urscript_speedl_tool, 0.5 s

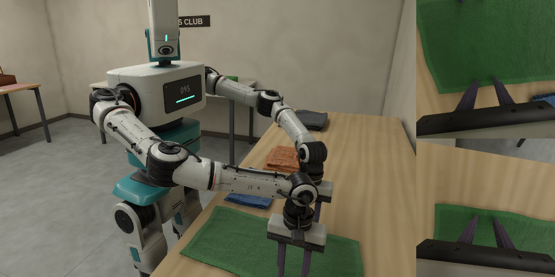R 195 604 562, 0 100 0, -91 0 42, 44. L 287 604 758, 0 100 1, -90 0 43, 44. Base. Camera 1436, -1 36 93, 100 3 0

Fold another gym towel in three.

speedl(in_tool([0.000, -0.001, 0.011, 0.00, 0.00, 0.00]), a=5) # right
rq_move(168) # right
speedl(in_tool([0.001, 0.000, 0.012, 0.02, 0.02, -0.02]), a=5) # left
rq_move(166) # left
set_base([0.000, 0.000, 0.000])
